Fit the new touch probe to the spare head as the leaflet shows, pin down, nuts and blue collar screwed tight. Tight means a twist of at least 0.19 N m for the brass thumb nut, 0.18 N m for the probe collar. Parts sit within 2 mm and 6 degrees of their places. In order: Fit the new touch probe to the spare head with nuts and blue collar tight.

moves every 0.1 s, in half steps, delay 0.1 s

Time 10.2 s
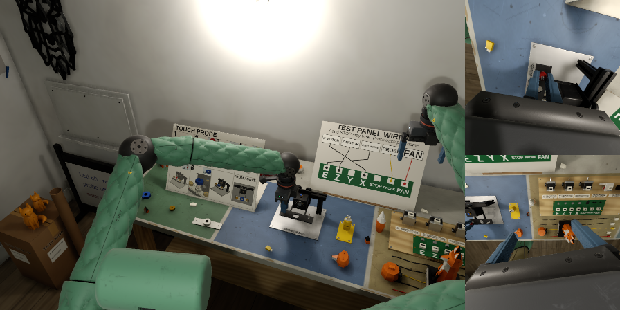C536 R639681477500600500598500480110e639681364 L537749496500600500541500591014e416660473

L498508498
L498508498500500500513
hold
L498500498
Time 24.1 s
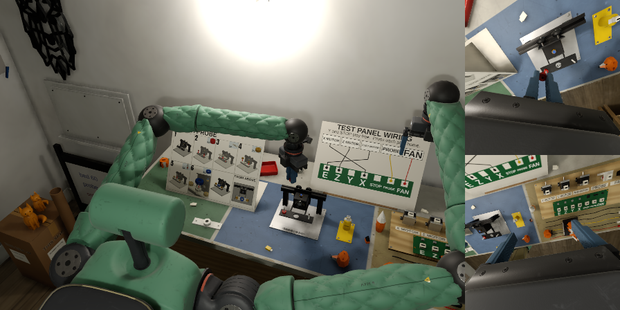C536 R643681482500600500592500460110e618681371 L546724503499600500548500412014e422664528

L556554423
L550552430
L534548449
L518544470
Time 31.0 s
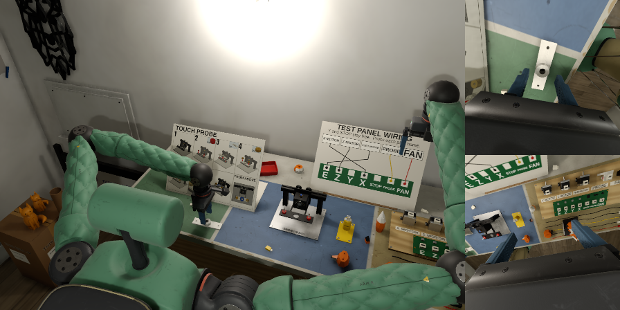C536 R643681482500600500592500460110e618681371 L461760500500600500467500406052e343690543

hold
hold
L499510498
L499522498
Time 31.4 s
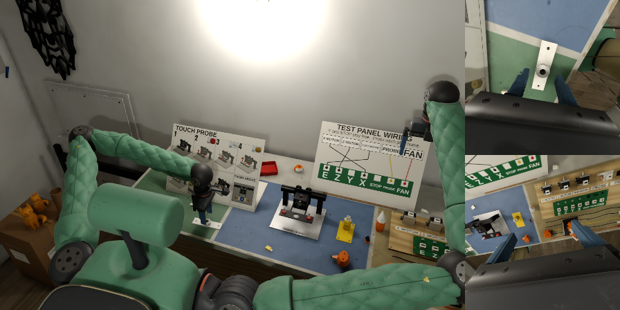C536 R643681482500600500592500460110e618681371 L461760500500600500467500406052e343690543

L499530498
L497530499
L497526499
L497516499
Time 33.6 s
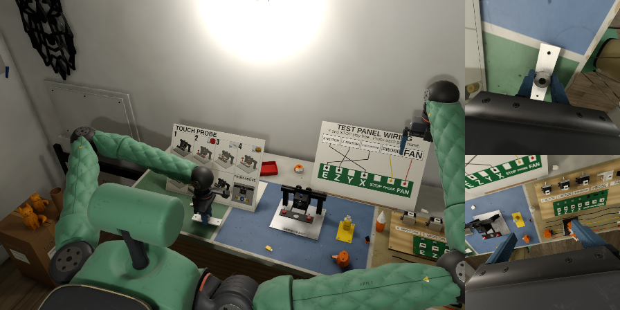C536 R643681482500600500592500460110e618681371 L462758500500600500467500406031e344689543

L537408495
L555414494500502500500
L572432492
R497496499 L584446490500502500500e593472503
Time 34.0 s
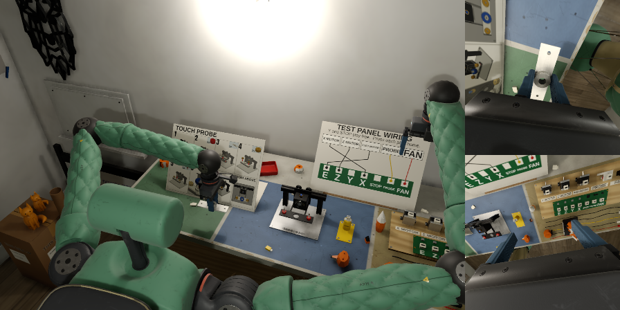C536 R643681482500600500592500460110e618681371 L473741499500600500465500406031e355679542

L592458489e603478502
L594466488499502498500e604480497
L596476487
L596482487501502497500
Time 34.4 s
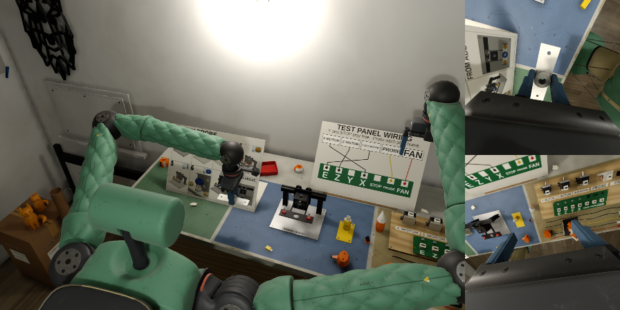C536 R643681482500600500592500460110e618681371 L494734497500600499464499407031e376673542

L596488487502502499500
L598492488e608502487
L602498487499502498500e609504482
L598504488e604512482
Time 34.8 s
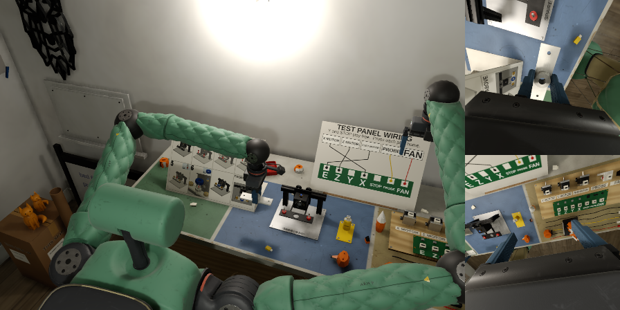C536 R643681482500600500592500460110e618681371 L516733495499600500463499407031e398672539

L598510488501502497500e606518479
L598514487502502499500e604520476
L592516489502502499500e599524473
L586516491e592524472
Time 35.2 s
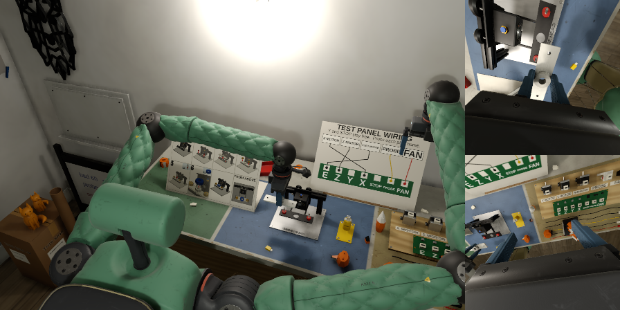C536 R643681482500600500592500460110e618681371 L537736492499600500462499408031e418675534

L564524493501502497500e571528479
L538530494e547528489
L514528497499502498500
L502522499
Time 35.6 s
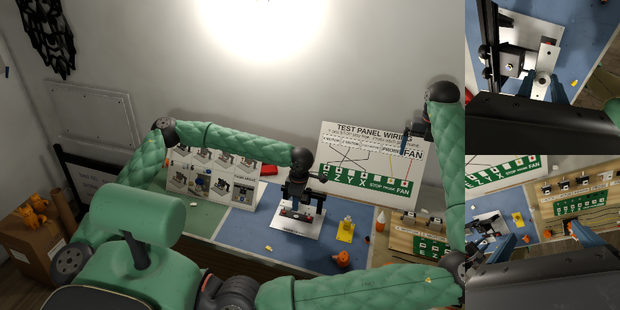C536 R643681482500600500592500460110e618681371 L548742491500600500460500408031e427678531

hold
L497500499
hold
hold
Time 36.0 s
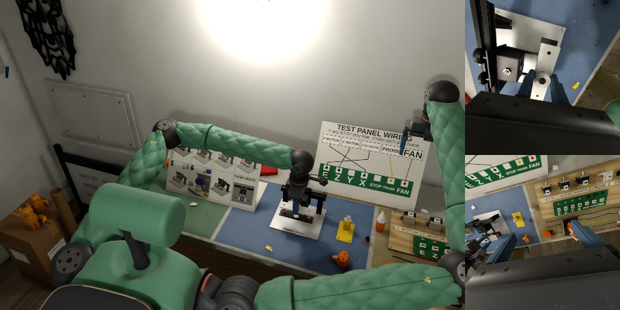C536 R643681482500600500592500460110e618681371 L548744491500600500460500408031e428679532

hold
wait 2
L496496500
hold
hold
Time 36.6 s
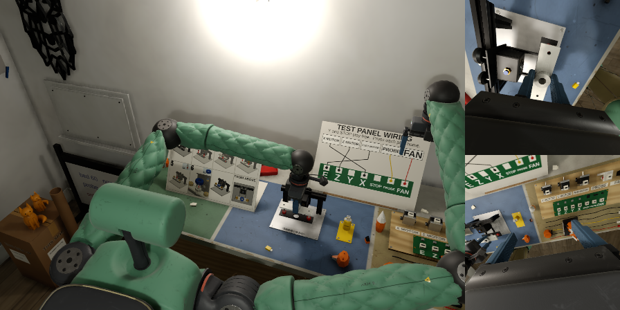C536 R643681482500600500592500460110e618681371 L547743492500600500460500408031e427679532

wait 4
L499498498
L501502497
L500504496
L499506496
L497506499
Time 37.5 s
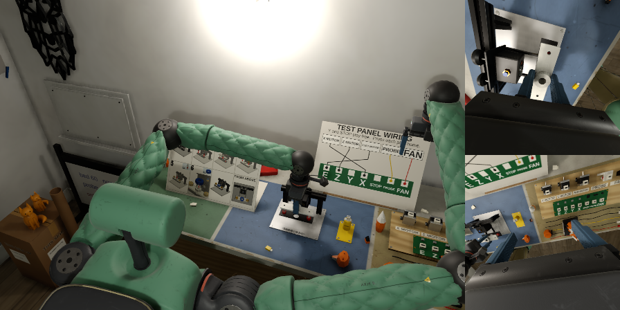C536 R643681482500600500592500460110e618681371 L548745491500600500460500408031e428680532

L497506499
L497506499
L497506499
L497506499
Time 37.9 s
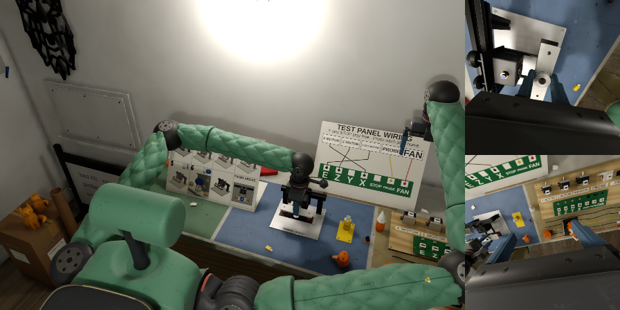C536 R643681482500600500592500460110e618681371 L548747491500600500460500408031e428681532

L497506499
L497508499
L497508499
L497506497
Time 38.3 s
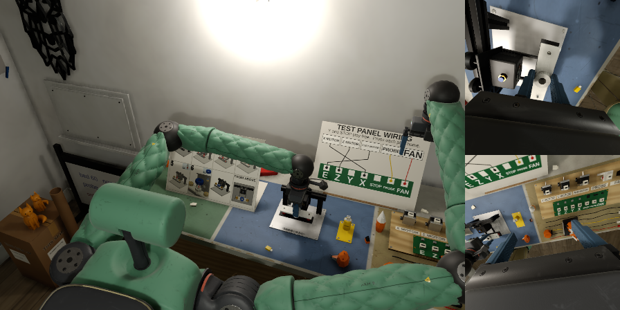C536 R643681482500600500592500460110e618681371 L548749491500600500460500408031e428683532

L497506497
L497504499502500499512
hold
hold
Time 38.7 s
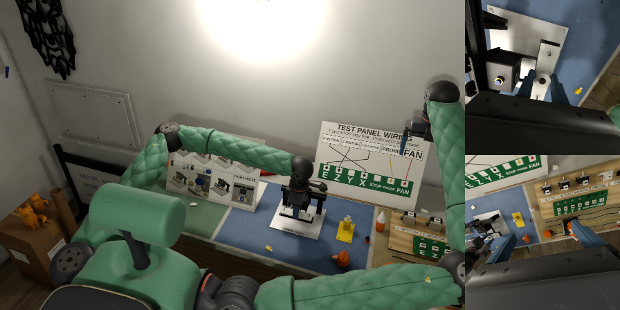C536 R643681482500600500592500460110e618681371 L548750491500600500460500408034e428683532

hold
hold
hold
L497468499e510490492
L491442499500498500500e501474491
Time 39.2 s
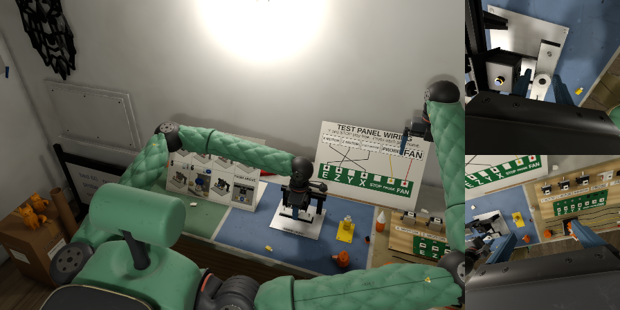C536 R643681482500600500592500460110e618681371 L548750491500600500460500408043e428682532

L455442506500484500500e468474506
L416464515500468500500e432482524
L393478523499462498500e413484529
L389490523500462500500e407486526
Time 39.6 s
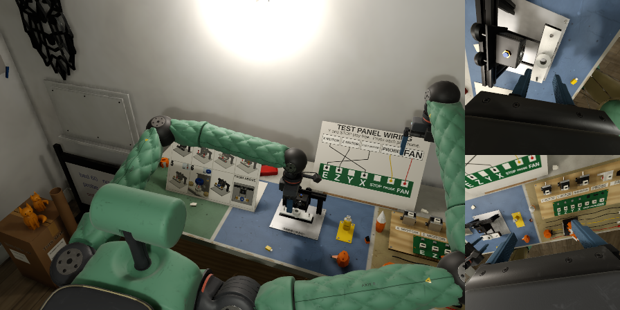C536 R643681482500600500592500460110e618681371 L536740494500600501475501403043e414675536

L385496524498460501500e404490523
L390498520498462501500e407492520
L388500521501462502500e404494517
L388500521501462502500e402498513
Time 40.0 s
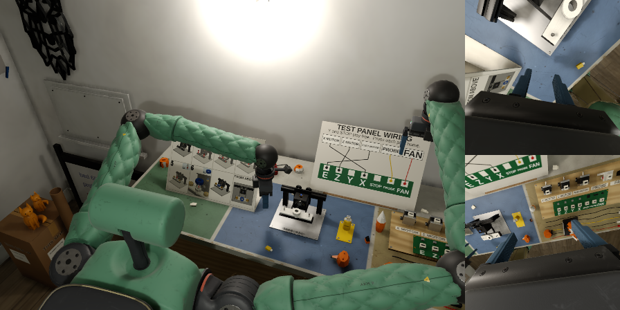C536 R643681482500600500592500460110e618681371 L513740499501600500503500400043e390671540

L386500522498460501500e398496507
L385498524498460501500e394496504
L389500523500462500500e397502500
L388500521500462500500e395498493
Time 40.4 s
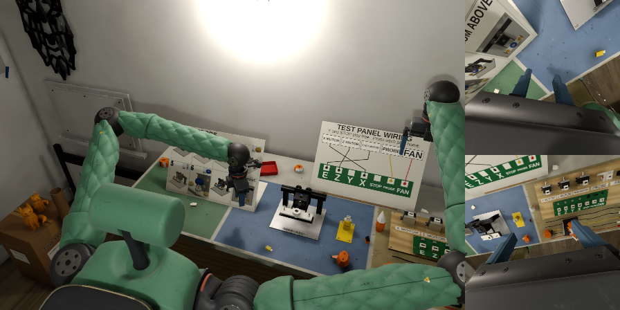C536 R643680482500600500592500460110e618681371 L488740504500600500532500405043e365669540

L390500520499462503500
L389498523499462503500
L387500524500462500500
L389500523500462500500e389510473
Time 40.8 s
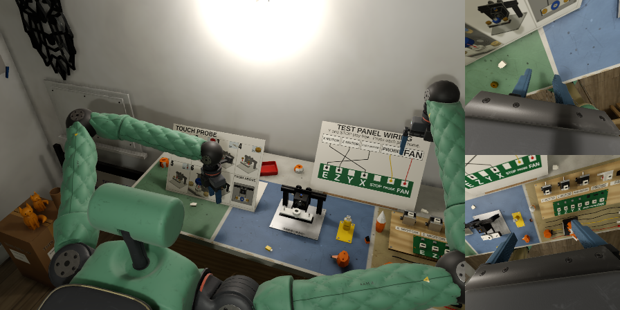C536 R643681482500600500592500460110e618681371 L468741508500600500555500416043e346669537

L386500522501460502500e389508467
L388498521501462502500e392514464
L386498522500462500500e388522457
L387500524498462501500e390528452
